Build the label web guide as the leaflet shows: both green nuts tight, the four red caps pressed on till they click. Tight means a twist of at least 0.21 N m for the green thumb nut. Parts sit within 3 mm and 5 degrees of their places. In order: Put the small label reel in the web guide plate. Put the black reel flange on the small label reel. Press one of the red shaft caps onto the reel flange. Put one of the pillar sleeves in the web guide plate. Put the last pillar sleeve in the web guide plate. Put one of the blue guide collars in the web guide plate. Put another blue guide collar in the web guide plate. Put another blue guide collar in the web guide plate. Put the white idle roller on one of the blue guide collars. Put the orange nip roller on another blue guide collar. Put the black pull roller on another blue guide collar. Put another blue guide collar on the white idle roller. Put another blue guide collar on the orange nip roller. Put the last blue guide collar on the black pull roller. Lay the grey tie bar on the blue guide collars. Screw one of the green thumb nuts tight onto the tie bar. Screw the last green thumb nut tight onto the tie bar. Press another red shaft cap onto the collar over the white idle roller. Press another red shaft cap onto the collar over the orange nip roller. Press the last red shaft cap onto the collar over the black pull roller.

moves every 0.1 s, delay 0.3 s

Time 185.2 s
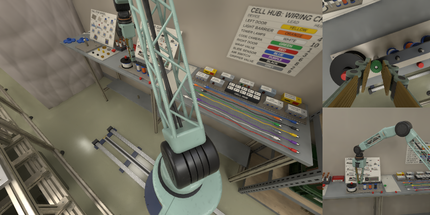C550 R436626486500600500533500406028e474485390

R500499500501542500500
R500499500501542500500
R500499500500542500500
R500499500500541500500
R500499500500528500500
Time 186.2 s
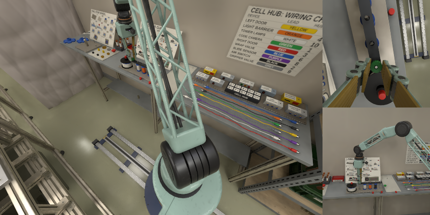C550 R436626486500600500420500440028e474485390

R500499500500500500511
hold
hold
hold
R500500500500499500500
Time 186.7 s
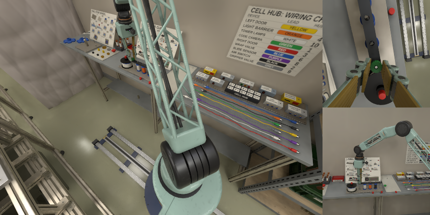C550 R436626486500600500420500440029e474484389

R500500500500486500500
R500500500500470500500
R500500500500460500500
R500500500500458500500
R500500500500458500500
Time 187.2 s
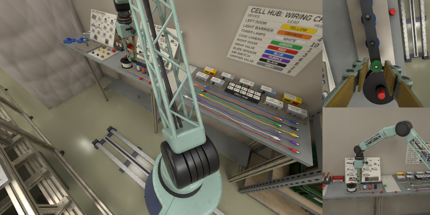C550 R436626486500600500424500434039e474484389

R500500500500458499500
R500500500500458499500
R500500500500458500500
R501500500500458500500
R500500500500458500500
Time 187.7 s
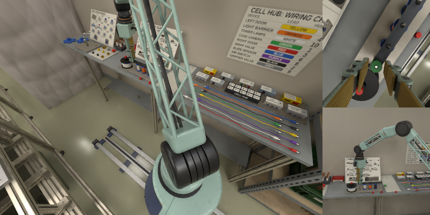C550 R436626486500600500498500400039e474484389

R500500500500458500500
R500500500500458500500
R500500500500458500500
R500500500500459499500
R500500500500459499500
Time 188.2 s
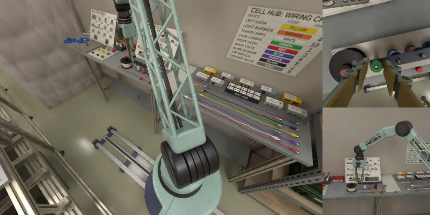C550 R436626486500600500569500428039e474484389

R500500500500458500500
R500500500500458500500
R500500500500458500500
R499500500500458500500
R500500500500458500500
